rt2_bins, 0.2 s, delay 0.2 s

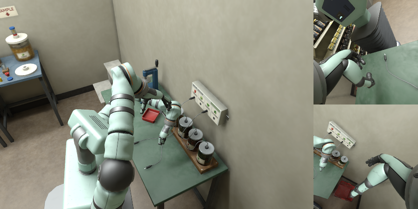R 338 64 1395, 0 0 -100, 100 0 0, 81, tips 13 -10 103, 18 89 104, 3 90 105. L 418 231 969, 4 7 -100, 68 73 7, 17, tips 14 -18 90, 14 -60 91, 5 -36 63. Base. Camera 212 -526 1981, 16 71 -68, 97 -24 -2

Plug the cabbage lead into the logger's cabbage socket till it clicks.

0 128 128 128 128 128 128 0 128 128 128 128 128 128 128 128 128 113 123 97 132 143 175 199 128 128 128 128 128 128 128 128 128 128 128 128
